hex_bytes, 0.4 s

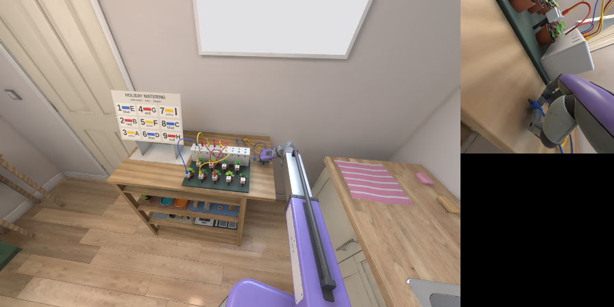R 225 775 752, 1 93 38, -99 -3 10, 0, tips 17 38 104, 19 59 103, 7 33 77, -8 29 70, -16 30 60. Base. Head 18 43. Camera 1686, 0 68 73, 100 0 0

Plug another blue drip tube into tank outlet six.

B127E86987F88147DBFED7F27C881D7F18408287FA7FF7C18027FC7C68018067F0800800800800800
